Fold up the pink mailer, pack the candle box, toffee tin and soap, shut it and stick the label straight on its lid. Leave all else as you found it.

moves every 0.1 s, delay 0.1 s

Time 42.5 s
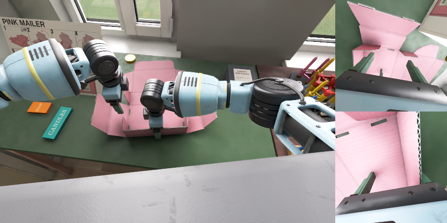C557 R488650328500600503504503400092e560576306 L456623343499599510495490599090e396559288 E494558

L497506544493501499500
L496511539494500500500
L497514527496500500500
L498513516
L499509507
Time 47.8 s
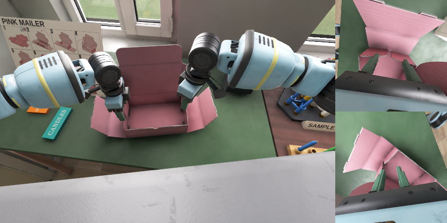C557 R517618334488599499438492422024e595563303 L456633334500600501493499600066e397563287 E494558

R541498511493529507500
R543498512493529508500
R543499513493528508500
R541505512493525508500e529497477
R535513511493521508500
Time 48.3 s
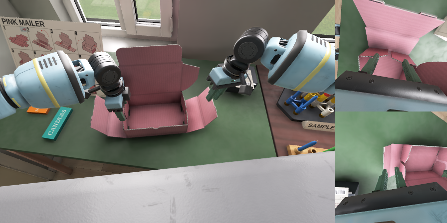C557 R540617339474597496409474468021e614564292 L456633334500600501493499600066e397563287 E494558

R521526507495514507500
R507535504498508505500
R497532502499503502500
R493523501
R494512501
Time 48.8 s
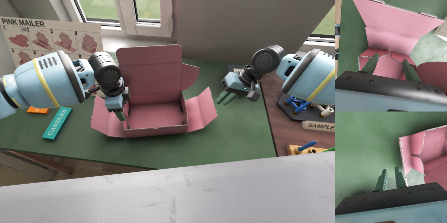C557 R549630342463593496408463492021e619568285 L456633334500600501493499600065e397563287 E494558

hold
hold
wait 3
R500501502
hold
hold
